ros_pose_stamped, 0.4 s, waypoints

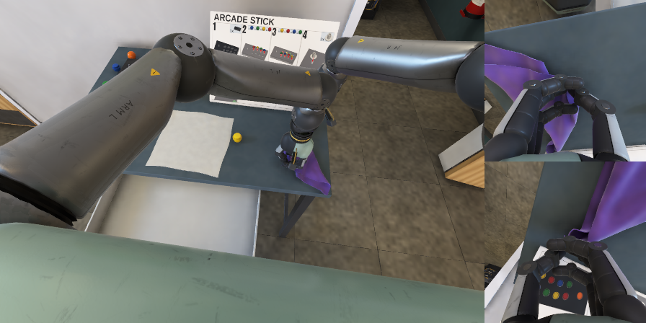R 699 -153 841, 24 0 -97, -55 83 -14, 0, tips 0 -7 143, 23 -14 125, 0 10 146, -23 -14 125. L 517 -94 819, 0 1 -100, 22 98 1, 0, tips 0 13 145, 23 14 125, 0 -4 143, -23 14 125. Base. Head 8 60. Camera 122 9 1475, 49 7 -87, 14 -99 0
right_pose: {position: {x: 0.6988, y: -0.1528, z: 0.8407}, orientation: {x: -0.294, y: 0.948, z: -0.035, w: 0.118}}
right_gripper: {position: 0.0000}
right_thumb: {thumb_x: 0.0000, thumb_y: -0.0070, thumb_z: 0.1432}
right_index: {index_x: 0.0230, index_y: -0.0144, index_z: 0.1246}
right_middle: {middle_x: 0.0000, middle_y: 0.0099, middle_z: 0.1460}
right_ring: {ring_x: -0.0230, ring_y: -0.0142, ring_z: 0.1246}
left_pose: {position: {x: 0.5166, y: -0.0935, z: 0.8185}, orientation: {x: -0.109, y: -0.994, z: -0.006, w: 0.000}}
left_gripper: {position: 0.0000}
left_thumb: {thumb_x: 0.0000, thumb_y: 0.0130, thumb_z: 0.1450}
left_index: {index_x: 0.0230, index_y: 0.0144, index_z: 0.1249}
left_middle: {middle_x: 0.0000, middle_y: -0.0043, middle_z: 0.1429}
left_ring: {ring_x: -0.0230, ring_y: 0.0139, ring_z: 0.1247}
base: {forward: 0.0000, left: 0.0000, turn_left: 0.000}
head: {pan: 0.139, tilt: 1.045}

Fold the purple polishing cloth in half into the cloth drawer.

right_pose: {position: {x: 0.6984, y: -0.1538, z: 0.8454}, orientation: {x: -0.294, y: 0.948, z: -0.035, w: 0.118}}
right_thumb: {thumb_x: 0.0000, thumb_y: -0.0023, thumb_z: 0.1411}
right_index: {index_x: 0.0230, index_y: -0.0140, index_z: 0.1240}
right_middle: {middle_x: 0.0000, middle_y: 0.0026, middle_z: 0.1430}
right_ring: {ring_x: -0.0230, ring_y: -0.0148, ring_z: 0.1243}
left_pose: {position: {x: 0.5149, y: -0.0952, z: 0.8245}, orientation: {x: -0.110, y: -0.994, z: -0.002, w: 0.002}}
left_thumb: {thumb_x: 0.0000, thumb_y: 0.0032, thumb_z: 0.1412}
left_index: {index_x: 0.0230, index_y: 0.0138, index_z: 0.1252}
left_middle: {middle_x: 0.0000, middle_y: -0.0012, middle_z: 0.1415}
left_ring: {ring_x: -0.0230, ring_y: 0.0140, ring_z: 0.1246}
base: {forward: 0.0000, left: 0.0001, turn_left: 0.001}
head: {pan: 0.137, tilt: 1.042}
